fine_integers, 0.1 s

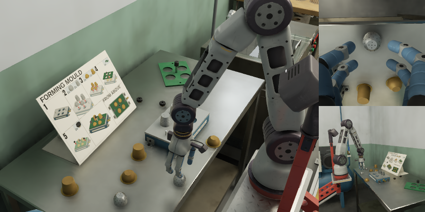R 565 126 86, 1 0 -100, 0 100 0, 53, tips 18 -34 147, 18 34 146, -18 34 147, -18 -34 146. Base. Camera 185 892 981, 42 -68 -60, -85 -52 0
56497,12626,8633,1,31336,-31,5265,1832,-3444,14661,1842,3421,14645,-1842,3404,14653,-1842,-3420,14635,0,0,0

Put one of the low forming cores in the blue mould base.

56497,12627,7683,-6,31340,-24,5285,1830,-3356,14663,1842,3368,14677,-1842,3380,14645,-1842,-3390,14671,2,-20,-1
